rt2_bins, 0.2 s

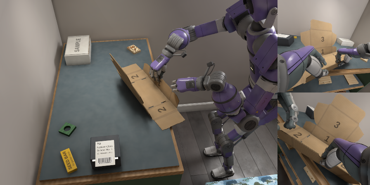R 547 -31 933, 1 7 -100, 91 41 4, 0, tips 16 39 124, 21 51 125, 5 51 125, -12 50 121. L 473 90 999, 11 -70 -70, -99 -11 -5, 16, tips 15 -32 124, 21 -62 125, 4 -62 125, -12 -63 122. Base. Camera 772 963 1796, -9 -72 -69, -99 12 0

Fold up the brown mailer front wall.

0 136 125 128 122 141 116 255 128 128 128 128 128 128 128 128 128 128 128 128 126 131 126 113 134 125 213 128 128 128 128 128 128 128 128 128 128 128 128 128 128 128
